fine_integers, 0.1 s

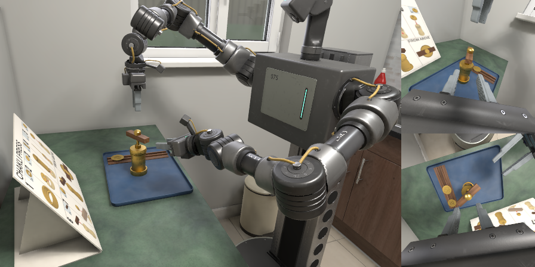R 548 -291 272, 0 0 -100, 19 98 0, 37. L 499 -161 171, 34 -89 -29, -93 -35 0, 40. Camera 867 647 577, -49 -78 -38, -86 51 5
54763,-29144,27159,2956,31257,3,3716,49898,-16117,17096,17241,-11895,12752,3998

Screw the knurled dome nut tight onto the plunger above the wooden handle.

done
